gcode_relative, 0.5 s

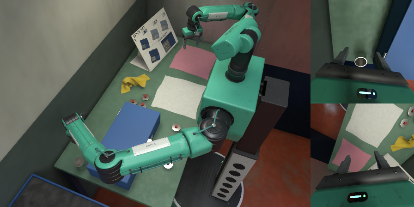R 342 -403 1181, -1 0 -100, 76 65 -1, 73. L 693 339 969, -1 1 -100, -100 0 1, 80. Base. Camera 84 794 2135, 24 -57 -78, -93 -37 -1

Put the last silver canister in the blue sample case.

T1 G91 G1 X0.1 Y0.6 Z0.2
T2 G91 G1 X-3.4 Y59.8 Z-6.1
